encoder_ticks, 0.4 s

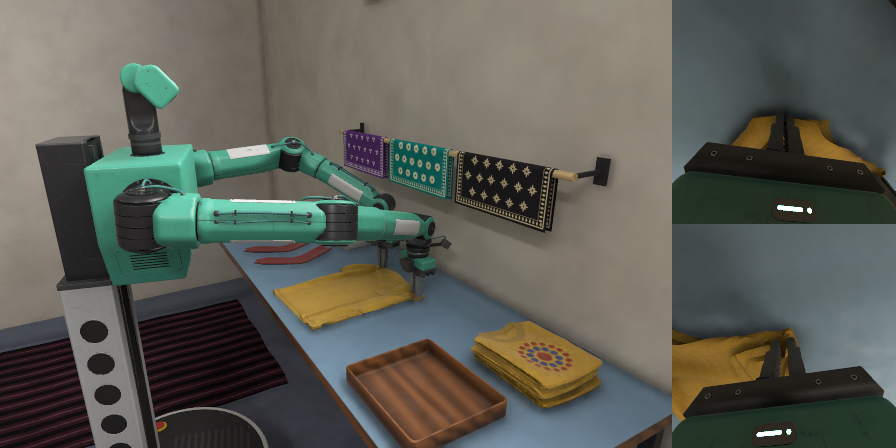R joints 86 5 -109 45 -79 73 24, 763 -58 21, 0 1 -100, 25 -97 -1, 11. L joints 95 19 -123 64 109 -64 74, 730 164 25, 0 0 -100, 57 -82 0, 3. Torso joints 610. Base. Camera 278 -1190 637, 20 93 -31, 98 -22 -3
3024,2110,811,2562,1151,2878,2324,11,3125,2265,653,2781,3284,1320,2893,3,610,0,0,2048

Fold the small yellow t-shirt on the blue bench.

3024,2116,810,2566,1148,2872,2323,7,3124,2265,653,2780,3284,1320,2894,1,610,0,0,2048
